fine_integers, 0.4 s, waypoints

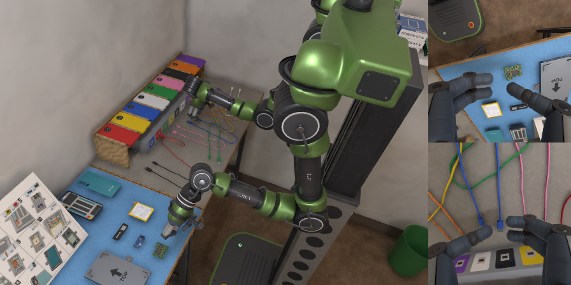R 539 -313 68, 6 -4 -100, 17 99 -3, 18, tips 0 -19 129, 12 17 130, -12 17 130. L 328 333 121, 8 1 -100, 34 94 3, 19, tips 0 18 129, 12 -17 131, -12 -17 131. Base. Camera 86 856 1063, 21 -70 -68, -93 -36 9
53884,-31273,6769,2565,30681,-615,1848,0,-1861,12940,1152,1706,13031,-1151,1689,13032,32848,33332,12064,5255,30203,283,1854,0,1840,12947,1151,-1722,13112,-1152,-1725,13067,0,0,0

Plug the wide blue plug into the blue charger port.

57998,-32619,2211,4172,30538,-667,1873,0,-1900,12951,1151,1718,13104,-1151,1718,13104,32841,33329,12061,5252,30202,281,1825,0,1844,12955,1151,-1750,13126,-1151,-1714,13075,6,-12,1
